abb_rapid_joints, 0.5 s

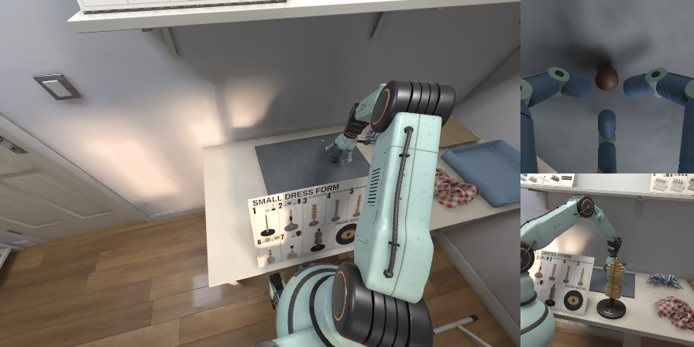R joints 30 49 77 5 47 -163, 504 -308 56, 1 0 -100, -63 78 0, 33, tips 0 -24 133, 21 12 133, -21 12 133. Torso joints 285. Base. Camera 42 194 725, 55 -13 -82, -22 -97 0
MoveAbsJ [30.5,49.0,77.3,5.3,47.3,-162.7], vmax, fine, tool0;
g_MoveTo 32.8;
Set_thumb [0.0,-24.1,132.9];
Set_index [21.3,12.2,132.8];
Set_middle [-21.3,11.9,132.7];
Set_torso [285.1];
Set_base [0.0,0.0,0.0];

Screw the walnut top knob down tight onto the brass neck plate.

MoveAbsJ [30.2,52.2,76.5,5.5,44.8,-162.7], vmax, fine, tool0;
g_MoveTo 26.3;
Set_thumb [0.0,-19.1,132.9];
Set_index [16.3,9.2,132.8];
Set_middle [-16.3,9.9,132.7];
Set_base [0.0,-0.2,0.0];
